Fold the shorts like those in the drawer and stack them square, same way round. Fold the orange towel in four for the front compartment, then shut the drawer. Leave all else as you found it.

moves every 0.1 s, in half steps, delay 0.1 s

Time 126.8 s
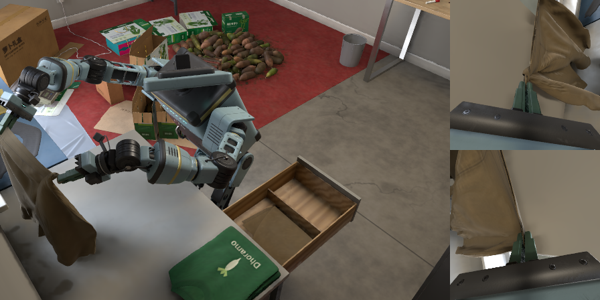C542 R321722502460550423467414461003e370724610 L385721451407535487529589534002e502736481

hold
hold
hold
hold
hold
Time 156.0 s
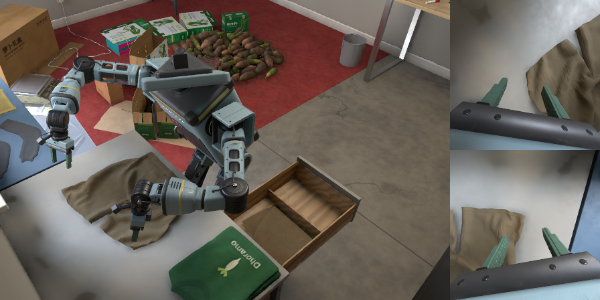C542 R330816562489597476409500541070e345749651 L424815474474597497489500599070e515762476

R501508494500504500500 L497508504500494498500
R501514494502508498500 L497514506500492498500
R499516494502510498500 L499516506500490498500
R502520490500512500500 L499520506501488496500
R502524488500514500500 L497524508501486496500
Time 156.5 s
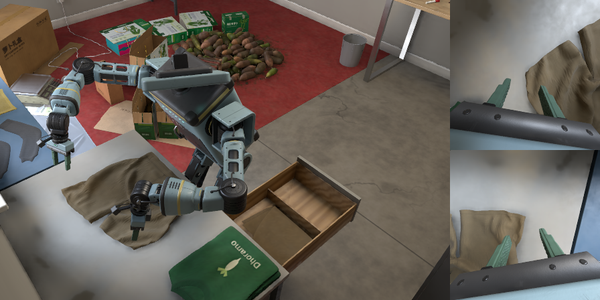C542 R330818561489597478411500545058e345750649 L424818475476597496484500599058e514762476

R502528488502516498500 L495528507503482496500
R500530488502516498500 L494528509503480494500
R500532486502518498500 L496530510501480494500
R500534486502520498500 L496532512501480494500
R501532484502520498500 L496534512503480494500
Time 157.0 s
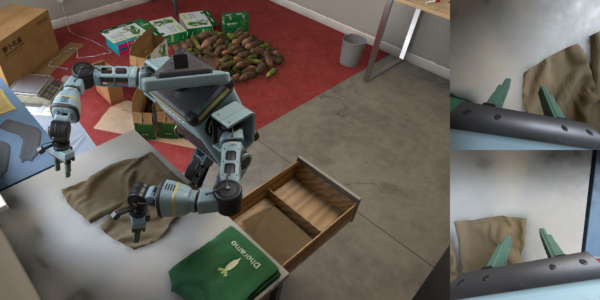C542 R330825558487597481418500558058e345753643 L423825478481598494468499595058e509765476

R501532484500520498500e504506472 L496532510503480496500
R503534484500520498500 L496534512501480496500e482506501
R502534486502518500500 L496532512501480494500
R502536490502514500500 L494534509501482496500
R499538492500510498500 L497540506503486496500
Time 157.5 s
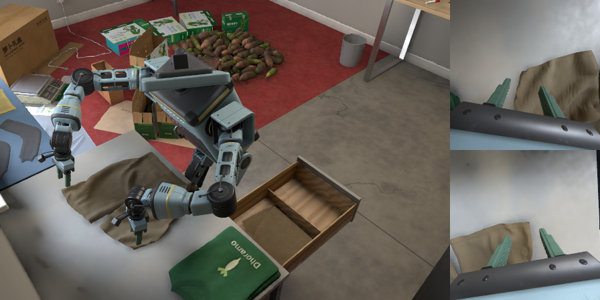C542 R331835554485598485430500572058e347756635 L422834481487599493451500587058e504768477

R501540496500506498500 L499540504
R501538496 L500540502500498500500
R500534500 L500536500
R500528500 L500532500
R500524500 L500524500
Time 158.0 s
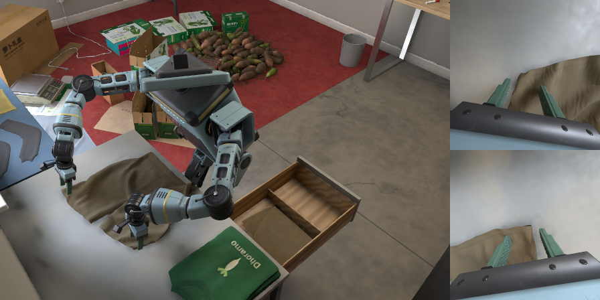C542 R331845553485598486434500575058e347762631 L421845482488599493445500584058e502773477

R500518500 L500520500
R500510500
L500504500
hold
hold
R498504500
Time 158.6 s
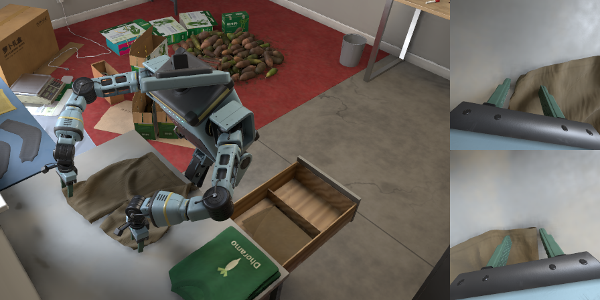C542 R331848553485598486434500575058e347764631 L421848482488599493445499584058e502775478

R498506500 L500506500
R500506500
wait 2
R500506500502500500497 L500506500498500498497
hold
R498506502502500500497 L500506498500500498497
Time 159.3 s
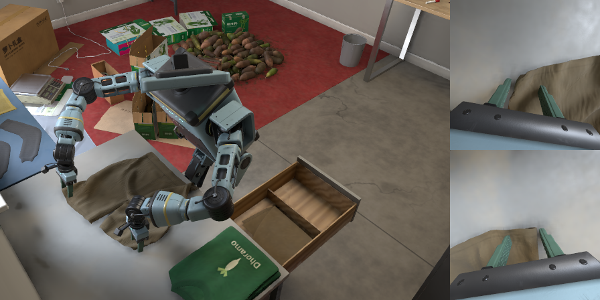C542 R331849552485598486434501575055e347764631 L421848482488599493445499584055e501775478

hold
R498506502502500502497 L502506498498500500497
hold
R498506502502500500497 L502506498498500498497
hold
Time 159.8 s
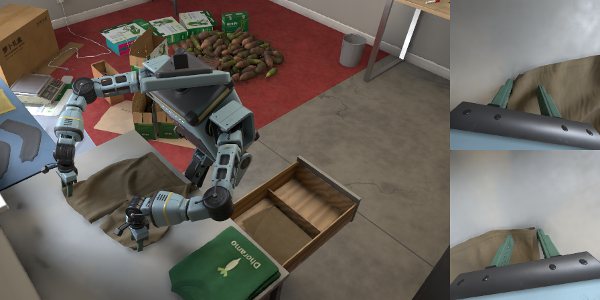C542 R331849552484598486434500575049e348764631 L421848482488599493445499584049e502775478

R500506502500500500497 L500506498498500498497
hold
R498506502502500500497 L502506498498500500497
hold
R498506502502500500497 L502506498500500498497
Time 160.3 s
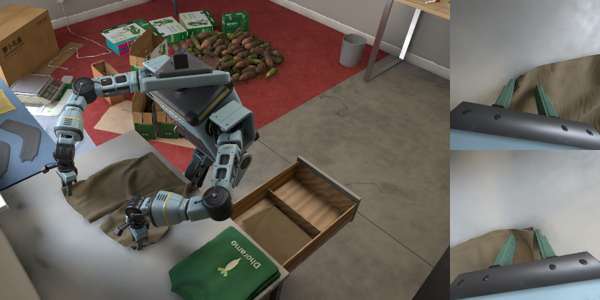C542 R331849552485598485434501575041e347765631 L421848482488599493445499584041e501775478

hold
R498506502502502502497 L500506498498500498497
hold
R500506502502500500497 L502506498498500500497
hold
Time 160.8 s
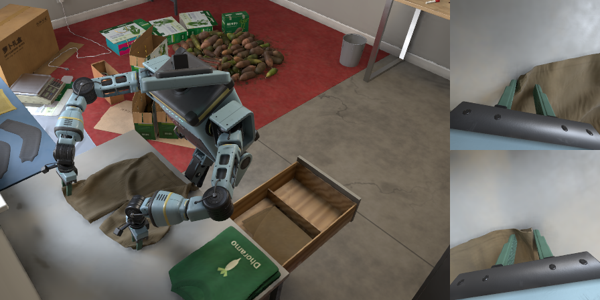C542 R331849552484598486434500575035e347764631 L421848482488599493445499584035e501775478

R498506502502500500497 L502506498500500498497
hold
R500506502500500500497 L500506498498500498497
hold
R498506502502500500497 L502506498498500500497
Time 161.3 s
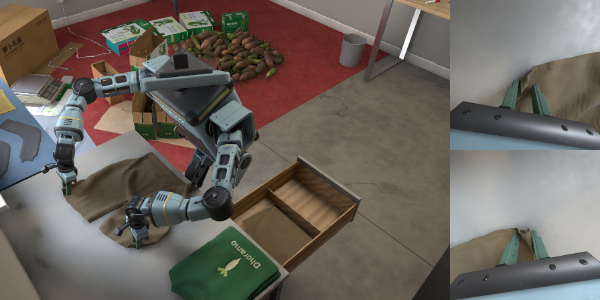C542 R331849552485598486434501575027e347764631 L421848482488599493445499584027e501775478

hold
R500506500502500500497 L502506498500500498497
hold
R498506502500500500497 L500506498498500498497
hold
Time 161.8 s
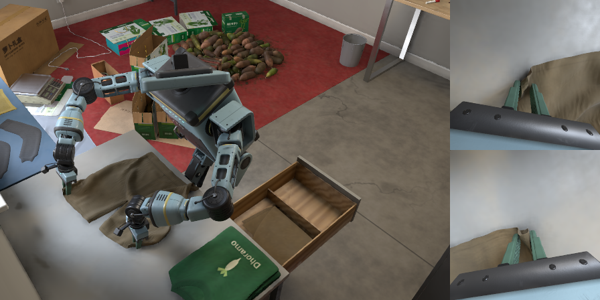C542 R331849552485598486434500575021e348765631 L421848482488599493445499584021e501775478

R500506502502500500497 L502506498500500500497
hold
R500506500502500500497 L502506498500500498497
L500506498498500498500
R498506502500500500497 L500506498498500500497
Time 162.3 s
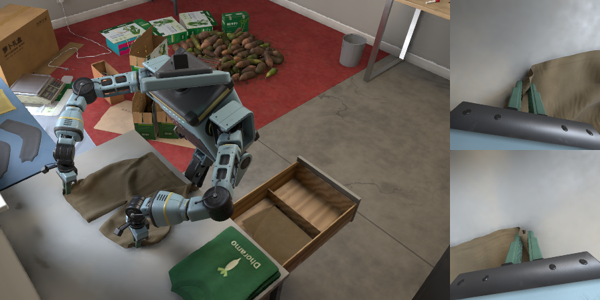C542 R331849552485598486434500575013e347765631 L421848482488599493445499583013e501775478

hold
L502506498500500498497
hold
L502506498500500498497
hold
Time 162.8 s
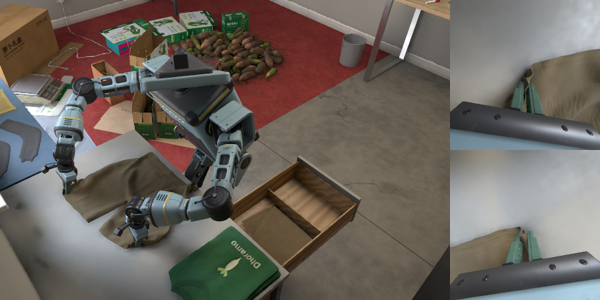C542 R331849552485598486434501575012e347765631 L421848482488599493445500583007e501775478

hold
L500506500498500500500
hold
L500506498500500500508
hold
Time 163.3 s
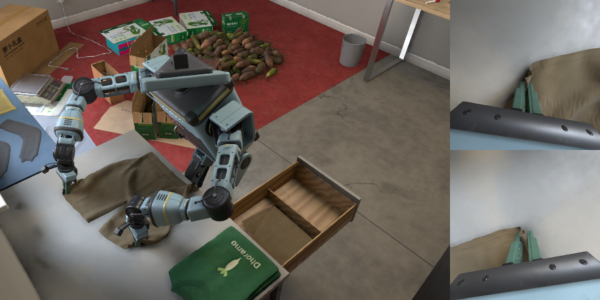C542 R331849552485598486434501575012e347765631 L421848482488599492445500583004e501775478

hold
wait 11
R500506502502500500494 L500506500500500500490
R500506502502500500494
R500506500
hold
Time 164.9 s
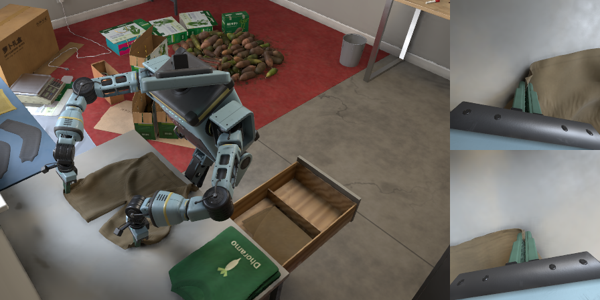C542 R331849553484598486434500575004e347765631 L421848482488599493445499583003e501775478

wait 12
R498502500 L500502498
R498496500e500490498 L501496496
R496488501 L501488494498498498500e500486498
R496482501 L501480492
R496476501 L501474492500498500500
R495472503 L501472492500496500500
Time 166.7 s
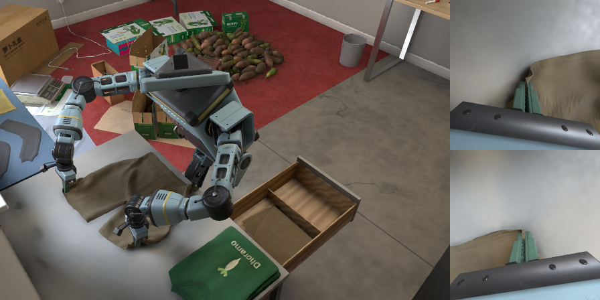C542 R330846553485598486434500575004e347762631 L421846481489599492444500583003e501773478

R493468503 L502468490500496500500
R491468503 L500466486500496500500
R488470502 L499472482500494500500
R482474501498498502500 L498478475500494502500
R475482502497494504500 L495486467498492502500
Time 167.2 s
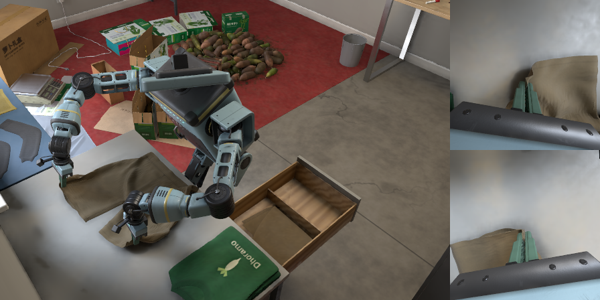C542 R328838553484598486434500575004e347759633 L422838477489599492441500581003e503770477

R471490502497490504500 L494494463498490502500
R470500499495490505500 L492504464497490504500
R472512500495492505500 L493512467497492504500
R478522498497494504500 L494518473
R484526497 L493524479
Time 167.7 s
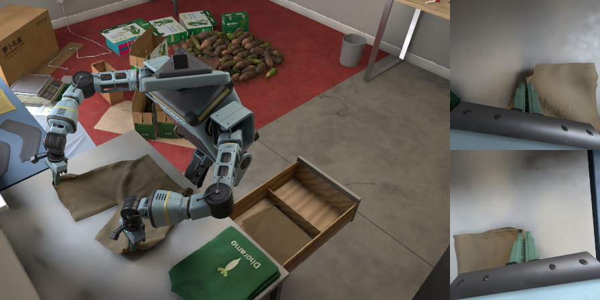C542 R321837554482597482429500570004e346759636 L420837468487599489435500576003e502770477

R490528498e502510488 L494530485500498500500e489506502
R494528499 L496530489
R494526499 L497524491
R496522499 L499524494
R496516499 L499518496
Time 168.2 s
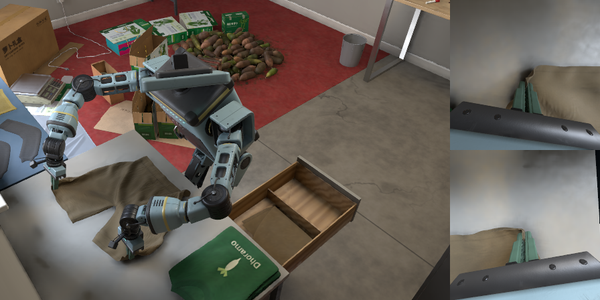C542 R318844553482597481428500569004e347763633 L419844464487599489434500575003e500772478

R498512498 L499514496
R498508498
hold
hold
hold
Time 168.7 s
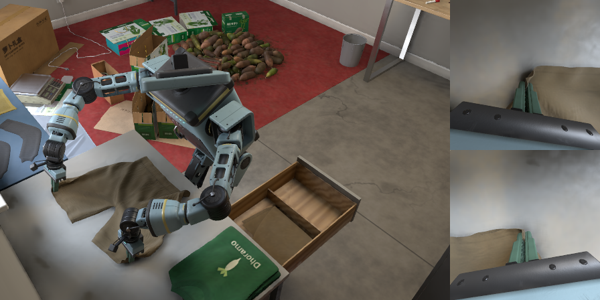C542 R318847553482597481428500569004e347765633 L419847464487599489434500575003e499774478

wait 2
R500500502500500500540
R500500502500500500540
R500500500500500500540
R500500498500500500535
hold
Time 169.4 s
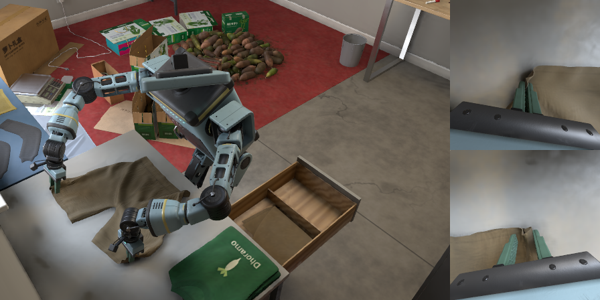C542 R318847553482597481428500569039e347765633 L419847464487599489434500575003e499774478

hold
hold
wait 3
R502488502500500500540
R503476505500500500540
R503464505500500500540
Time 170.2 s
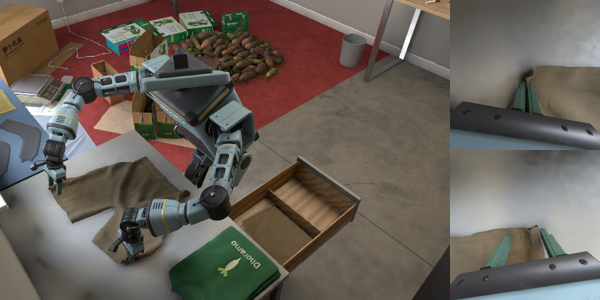C542 R318846553482597481428500569068e347764633 L419847463487599489434500575003e499774478

R505460505500500500527
R507452507
R509446508e497466516
R519442509502500498500e499462516
R531442511503500496500e499464518
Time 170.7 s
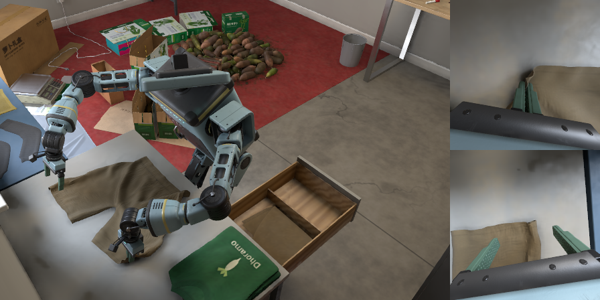C542 R319834555482596481428500569110e346758637 L419847464487599489434500575003e499774478

R550446514505498495500e500464522
R566448517507498495500
R576446516507498493500
R585448516507498493500 L500502500
R589444516507498493500
